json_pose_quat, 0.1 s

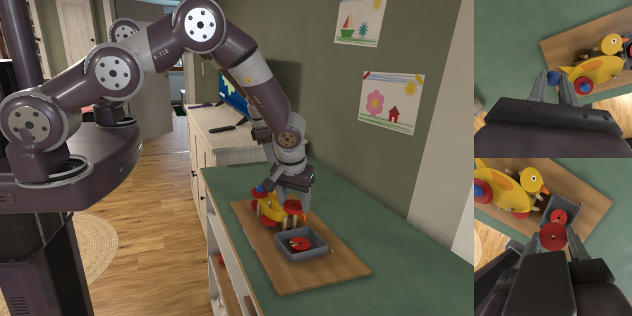R 568 -72 167, 19 25 -95, 80 -61 -1, 53. L 562 222 183, 29 2 -96, -29 -95 -11, 26. Base. Camera 375 -718 545, 6 93 -36, 100 -7 0
{"right": {"position": [0.568, -0.072, 0.167], "rotation": [0.073, -0.885, -0.438, -0.141], "gripper": 0.053}, "left": {"position": [0.562, 0.222, 0.183], "rotation": [0.033, -0.977, 0.151, -0.143], "gripper": 0.026}, "base": [0.000, 0.000, 0.000]}

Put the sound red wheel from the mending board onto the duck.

{"right": {"position": [0.556, -0.030, 0.171], "rotation": [0.062, -0.915, -0.371, -0.146], "gripper": 0.043}, "left": {"position": [0.562, 0.222, 0.184], "gripper": 0.000}}
